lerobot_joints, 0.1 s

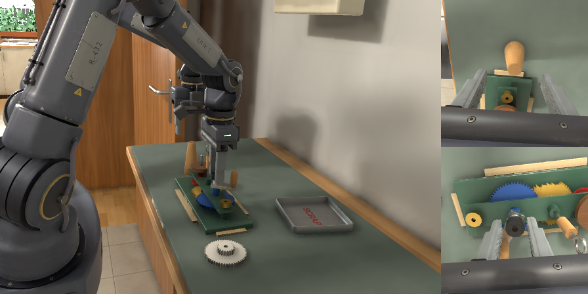R joints -47 39 -27 97 -1 56 30, 441 -33 993, 0 0 -100, 9 100 0, 31. L joints 8 25 20 97 -31 67 -69, 466 203 1028, 0 0 -100, 100 -7 0, 70. Torso joints 543. Base. Camera 106 -772 1330, 40 86 -32, 91 -40 5
{"right_j1.pos": -47.0, "right_j2.pos": 39.5, "right_j3.pos": -27.2, "right_j4.pos": 96.6, "right_j5.pos": -1.4, "right_j6.pos": 55.6, "right_j7.pos": 30.0, "right_grip.pos": 28, "left_j1.pos": 7.8, "left_j2.pos": 25.3, "left_j3.pos": 20.1, "left_j4.pos": 96.7, "left_j5.pos": -31.1, "left_j6.pos": 66.6, "left_j7.pos": -68.6, "left_grip.pos": 63, "t1.pos": 543.3, "forward.pos": 0.0, "left.pos": 0.0, "turn_left.pos": 0.0}

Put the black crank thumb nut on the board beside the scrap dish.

{"right_j1.pos": -53.0, "right_j2.pos": 41.9, "right_j3.pos": -36.2, "right_j4.pos": 96.6, "right_j5.pos": 6.0, "right_j6.pos": 55.7, "right_j7.pos": 55.2, "right_grip.pos": 28, "left_j1.pos": 7.8, "left_j2.pos": 25.4, "left_j3.pos": 20.1, "left_j4.pos": 96.7, "left_j5.pos": -31.1, "left_j6.pos": 66.5, "left_j7.pos": -68.6, "left_grip.pos": 63, "t1.pos": 543.6, "forward.pos": 0.0, "left.pos": 0.0, "turn_left.pos": 0.0}
